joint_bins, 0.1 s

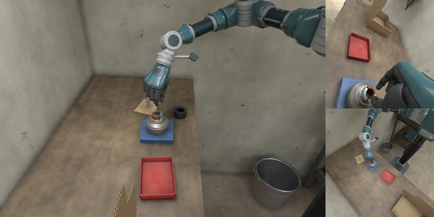R joints 90 66 -105 92 118 -47 -52, 543 -263 1005, 3 -1 -100, 46 89 0, 6, tips 15 31 124, 16 61 125, 6 43 74, -10 40 66, -21 39 59. Torso joints 793. Base. Camera 521 442 1486, 1 -81 -59, -100 -2 1

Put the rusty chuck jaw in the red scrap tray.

127 124 128 125 128 129 132 21 128 128 128 128 128 128 128 128 128 128 128 128 128 128 128 128 128 128 128
